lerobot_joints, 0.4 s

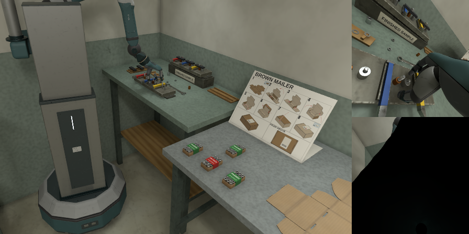R joints 103 58 114 -32 -3, -47 -502 902, -4 -3 -100, -19 -98 4, 32, tips 16 15 124, 16 79 125, 6 44 72. Torso joints 820. Base. Camera -1495 8 1536, 79 -36 -50, -39 -92 4
{"j1.pos": 103.5, "j2.pos": 57.9, "j3.pos": 114.4, "j4.pos": -31.6, "j5.pos": -2.8, "grip.pos": 33, "thumb_x.pos": 15.6, "thumb_y.pos": 14.5, "thumb_z.pos": 123.9, "index_x.pos": 15.5, "index_y.pos": 78.8, "index_z.pos": 125.4, "middle_x.pos": 6.0, "middle_y.pos": 43.6, "middle_z.pos": 72.4, "t1.pos": 819.7, "forward.pos": 0.0, "left.pos": 0.0, "turn_left.pos": 0.0}

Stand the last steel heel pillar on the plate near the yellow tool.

{"j1.pos": 103.4, "j2.pos": 56.4, "j3.pos": 115.2, "j4.pos": -31.0, "j5.pos": -2.7, "grip.pos": 33, "thumb_x.pos": 15.7, "thumb_y.pos": 14.5, "thumb_z.pos": 123.9, "index_x.pos": 15.7, "index_y.pos": 79.4, "index_z.pos": 125.3, "middle_x.pos": 6.1, "middle_y.pos": 43.8, "middle_z.pos": 74.6, "t1.pos": 819.7, "forward.pos": 0.0, "left.pos": 0.0, "turn_left.pos": 0.0}
